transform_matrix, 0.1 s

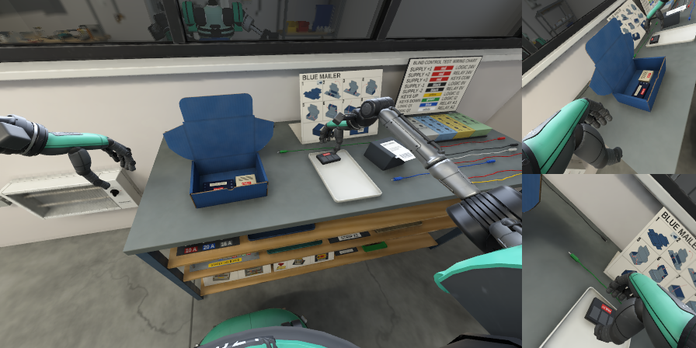R 605 -393 93, -1 1 -100, 99 14 -1, 60, tips 15 9 124, 21 85 126, 4 84 125, -13 85 122, -27 87 109. L 475 263 188, -7 -11 -99, -82 57 0, 50, tips 15 -15 125, 21 -80 125, 4 -80 125, -12 -80 122, -27 -82 109. Base. Head -12 41. Camera 116 -17 498, 68 -15 -72, -20 -98 2
right matrix: -0.137 0.990 -0.012 0.605 0.990 0.137 0.006 -0.393 0.008 -0.011 -1.000 0.093; gripper: 0.060; thumb: 0.015 0.009 0.124; index: 0.021 0.085 0.126; middle: 0.004 0.084 0.125; ring: -0.013 0.085 0.122; little: -0.027 0.087 0.109
left matrix: -0.564 -0.823 -0.074 0.475 -0.815 0.569 -0.112 0.263 0.134 -0.003 -0.991 0.188; gripper: 0.050; thumb: 0.015 -0.015 0.125; index: 0.021 -0.080 0.125; middle: 0.004 -0.080 0.125; ring: -0.012 -0.080 0.122; little: -0.027 -0.082 0.109
base: 0.000 0.000 0.000
head: -0.201 0.720

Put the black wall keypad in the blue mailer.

right matrix: -0.142 0.990 -0.004 0.607 0.990 0.142 0.004 -0.407 0.005 -0.003 -1.000 0.091; middle: 0.004 0.083 0.125; ring: -0.013 0.084 0.122
left matrix: -0.564 -0.822 -0.074 0.474 -0.815 0.569 -0.112 0.263 0.134 -0.003 -0.991 0.188; little: -0.028 -0.083 0.109
